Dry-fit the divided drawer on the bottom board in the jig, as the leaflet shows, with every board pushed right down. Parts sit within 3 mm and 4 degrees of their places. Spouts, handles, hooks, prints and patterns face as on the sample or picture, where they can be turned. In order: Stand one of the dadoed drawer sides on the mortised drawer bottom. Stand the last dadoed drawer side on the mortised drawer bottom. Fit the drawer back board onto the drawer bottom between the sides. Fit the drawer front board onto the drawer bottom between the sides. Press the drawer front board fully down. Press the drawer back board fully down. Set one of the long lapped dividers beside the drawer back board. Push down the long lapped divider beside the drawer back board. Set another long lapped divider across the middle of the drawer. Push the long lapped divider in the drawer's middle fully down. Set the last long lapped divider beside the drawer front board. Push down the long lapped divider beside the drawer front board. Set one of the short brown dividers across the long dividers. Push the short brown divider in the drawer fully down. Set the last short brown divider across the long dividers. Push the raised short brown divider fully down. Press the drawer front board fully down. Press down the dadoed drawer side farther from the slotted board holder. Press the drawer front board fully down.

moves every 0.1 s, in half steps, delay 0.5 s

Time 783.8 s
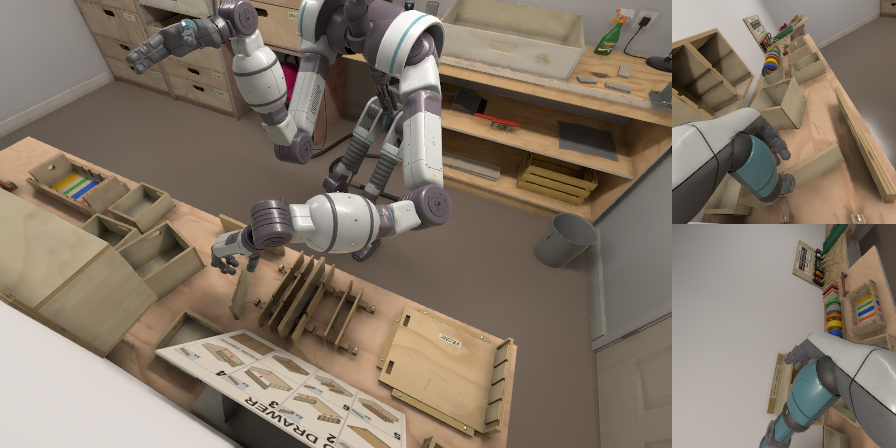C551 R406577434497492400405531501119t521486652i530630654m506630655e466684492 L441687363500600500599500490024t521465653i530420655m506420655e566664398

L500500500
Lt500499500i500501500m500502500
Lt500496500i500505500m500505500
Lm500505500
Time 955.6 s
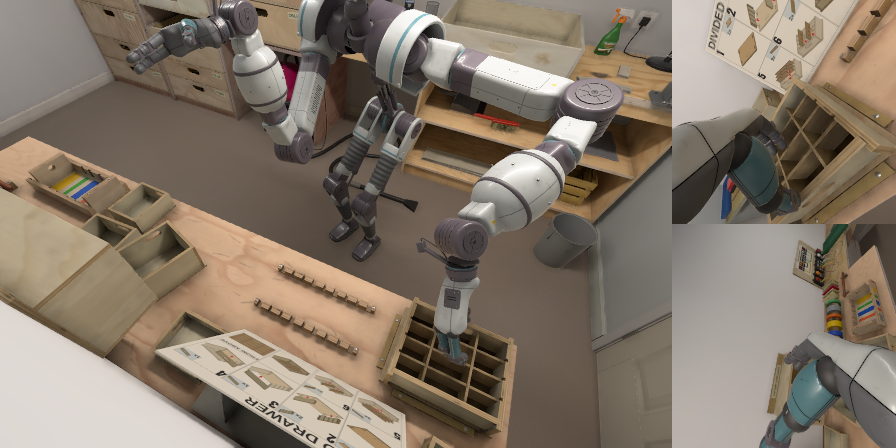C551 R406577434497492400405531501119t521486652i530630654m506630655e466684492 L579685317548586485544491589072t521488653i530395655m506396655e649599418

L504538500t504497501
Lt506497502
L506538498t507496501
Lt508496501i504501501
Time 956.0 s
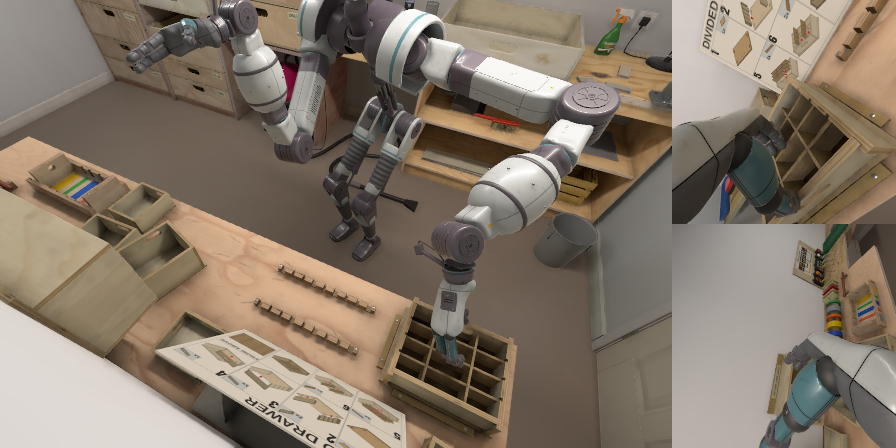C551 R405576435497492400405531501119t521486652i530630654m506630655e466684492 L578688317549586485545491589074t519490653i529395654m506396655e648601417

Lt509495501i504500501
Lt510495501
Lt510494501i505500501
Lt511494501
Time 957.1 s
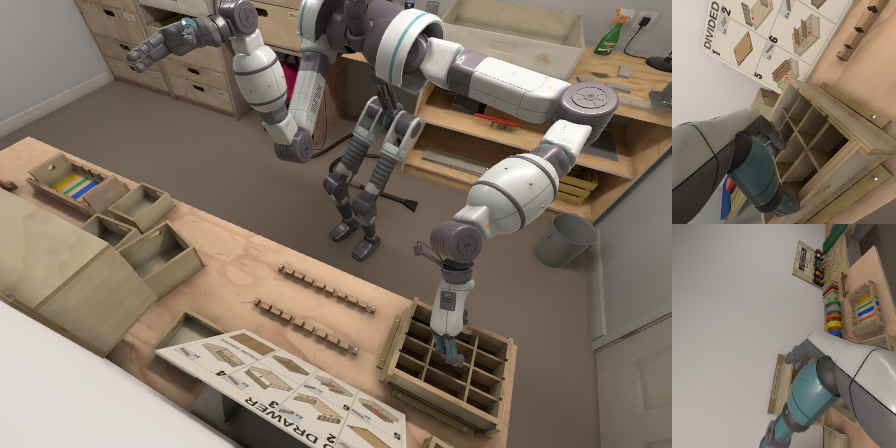C551 R405576435497492400405531501119t521486652i530630654m506630655e466684492 L578688317549586484544492589074t519490653i529395655m506396655e648601417

L511466489496530502500t493504500i497500500
L513482485496534502500t492505500i497500500e515464523
L513486483498534502500e515470523
L513486485498534502500
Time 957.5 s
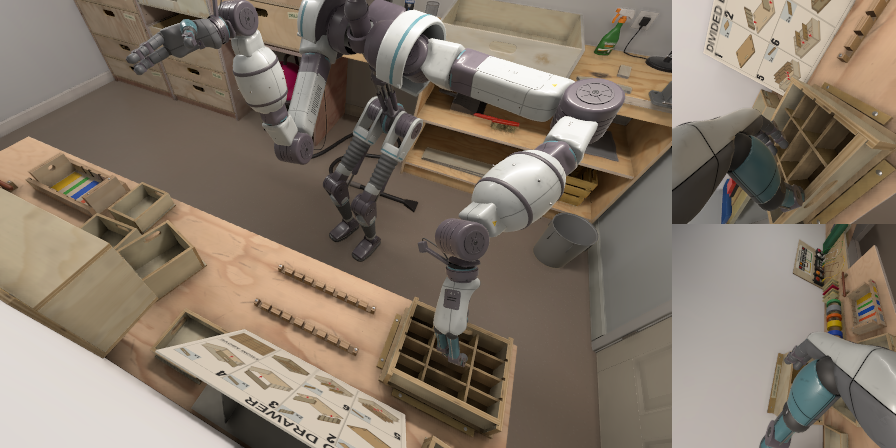C551 R406577434497492400405531501119t521486652i530630654m506630655e466684492 L579683316548586483548490587069t529485654i534395655m506396655e649598418

L513482485496534502500
L513484487496534502500
L513484487496534504500
L515484483496534504500
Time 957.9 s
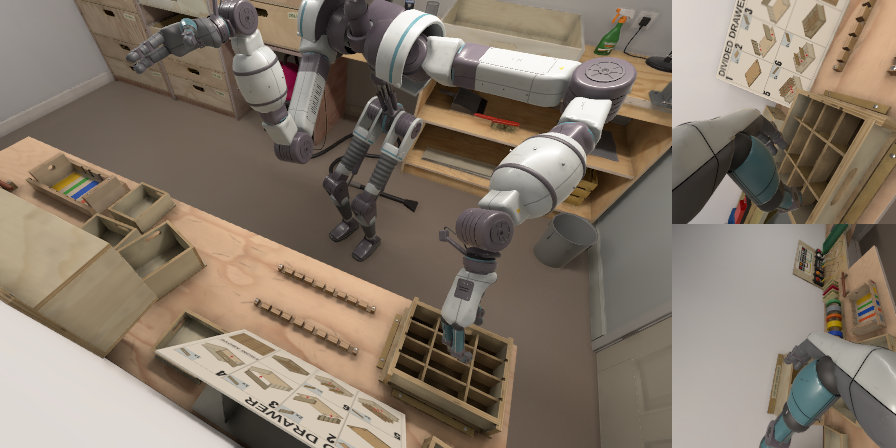C551 R406577435497492400405531501119t521486652i530630654m506630655e466684492 L581675314542586471566493574071t523487654i531396655m506396655e652589423

L513486483498532502500
L513486483496532500500e514518509
L513484485496532502500e520540509
L513484485498532502500e516546505
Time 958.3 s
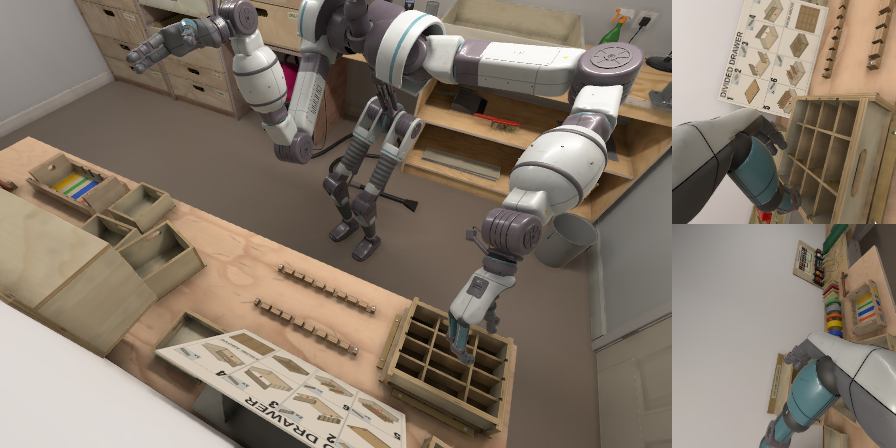C551 R406576435497492400405531501119t521486652i530630654m506630655e466684492 L583671310532585458583495555072t522488653i530396655m506396655e654583427

L511486485498534502500e510544501
L511484483496534502500
L509486484496532502500
L507488486496526500500
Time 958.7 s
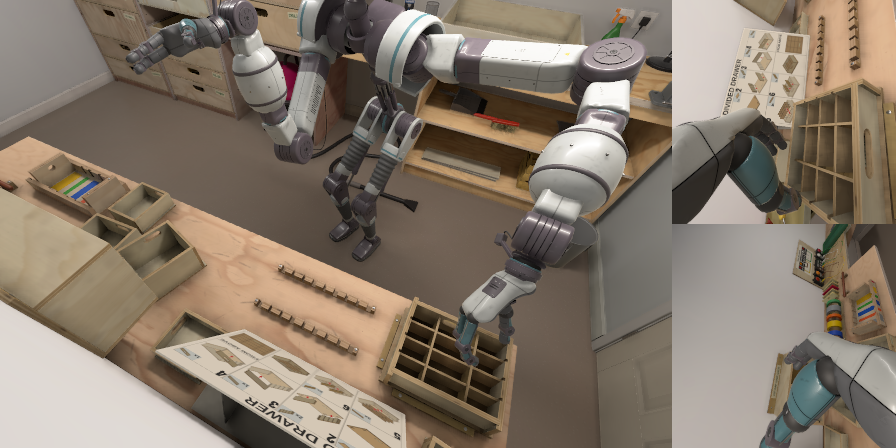C551 R405576434497492400405531501119t521486652i530630654m506630655e466684492 L585668306520584449594498533072t522488653i530396655m506396655e656581429

L507490490498518500500
L504496496500510500500
hold
hold
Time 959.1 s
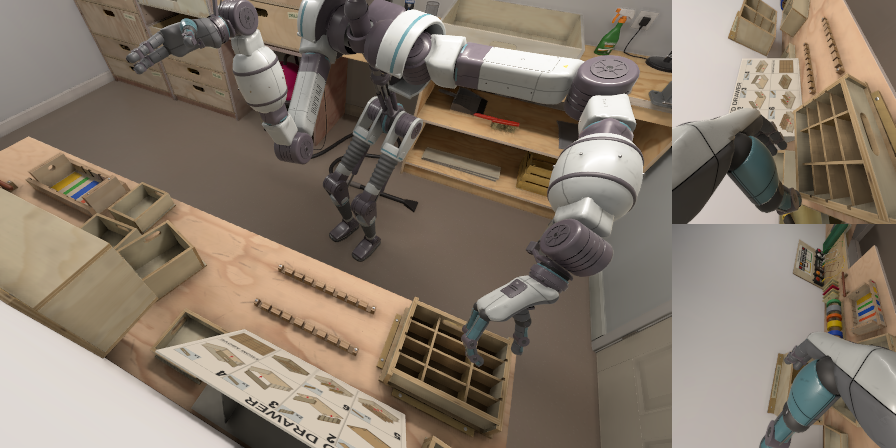C551 R406576434497492400405531501119t521486652i530630654m506630655e466684492 L587664302505583444600500509072t522488653i530396655m506396655e658591429

hold
hold
hold
hold
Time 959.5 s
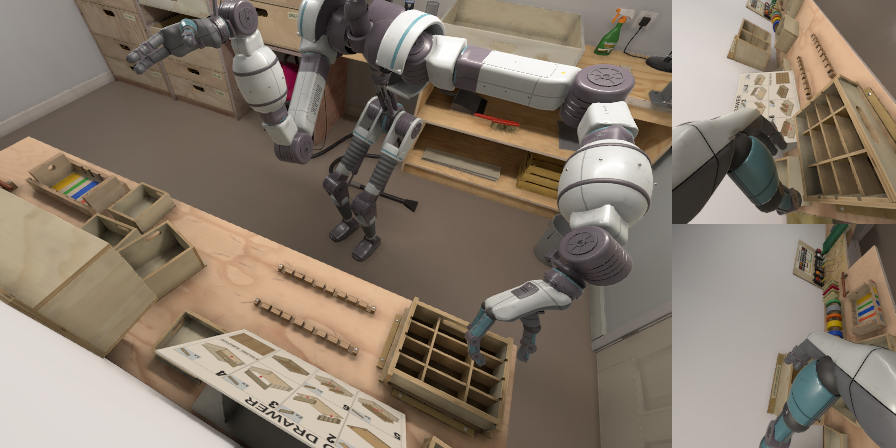C551 R406577434497492400405531501119t521486652i530630654m506630655e466684492 L588662300498582443600500497072t522488653i530396655m506396655e658595428

hold
hold
hold
hold
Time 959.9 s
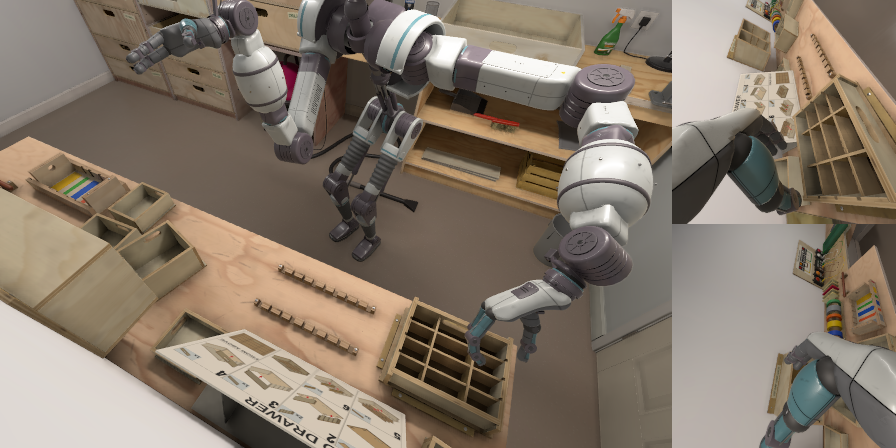C551 R406577434497492400405531501119t521486652i530630654m506630655e466684492 L588662301498582443600500497072t522488653i530396655m506396655e658595428

hold
hold
hold
hold
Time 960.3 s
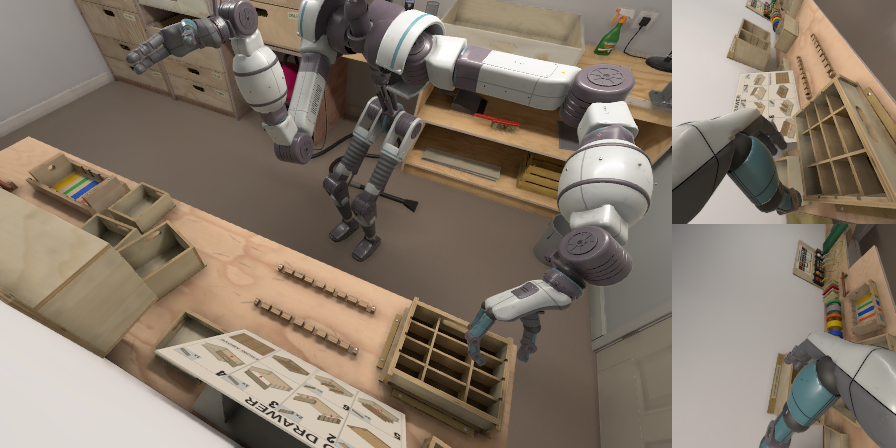C551 R406577434497492400405531501119t521486652i530630654m506630655e466684492 L588662301498582443600500497072t522488653i530396655m506396655e658595428

done
